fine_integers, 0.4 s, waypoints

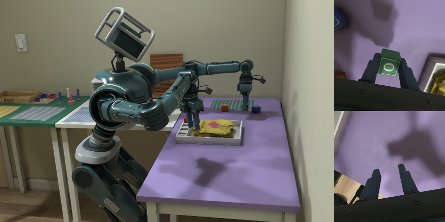R 364 -132 936, 8 9 -99, 70 -71 -1, 35. L 567 401 863, -1 0 -100, -12 -99 0, 35. Base. Camera 582 -1645 1497, -20 93 -31, 98 20 -5
36442,-13229,93622,-28529,-11636,-1759,3501,56704,40079,86325,-31316,1957,123,3502,0,0,0

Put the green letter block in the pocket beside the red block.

36448,-13239,93616,-28528,-11635,-1760,3501,55622,39705,88221,-31185,3931,185,3,3,-27,-1
